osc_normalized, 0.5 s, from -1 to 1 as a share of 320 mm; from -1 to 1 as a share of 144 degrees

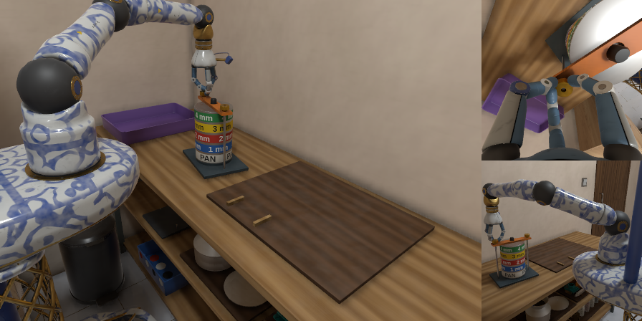R 637 201 247, 2 0 -100, -100 -8 -2, 19, tips 0 -15 145, 17 9 146, -12 -12 138. Base. Camera -156 -725 553, 66 61 -43, 69 -72 3

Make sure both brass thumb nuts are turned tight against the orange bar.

[-0.001, 0.000, 0.006, 0.000, 0.000, 0.000, 0.65, -0.002, -0.044, 0.016, 0.050, 0.038, 0.025, -0.032, -0.021, -0.004, -0.001, 0.000, 0.000]
